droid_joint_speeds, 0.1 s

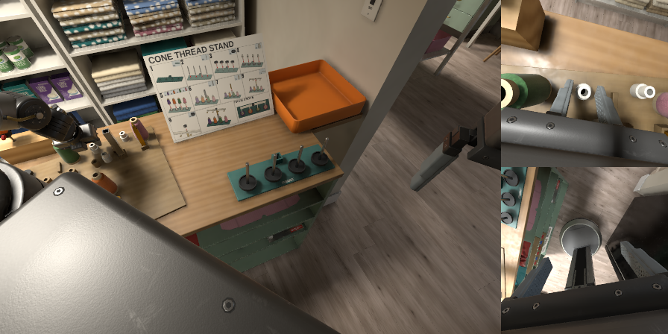R joints 132 24 -91 129 -76 39 -160, 362 -136 1269, 0 0 -100, 0 -100 0, 110. L joints 97 98 -134 86 -31 -16 -53, 313 790 905, 30 36 -88, 78 -63 0, 36. Torso joints 837. Base. Head 29 54. Camera 114 36 1523, 51 29 -81, 49 -87 0

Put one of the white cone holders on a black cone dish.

[0.00, 0.00, 0.00, 0.00, 0.00, 0.00, 0.00, 0.00, 0.00, 0.00, 0.00, 0.00, 0.00, 0.00, 0.00, 1.00, 0.000, 0.000, 0.000, 0.00, 0.00, 0.00]
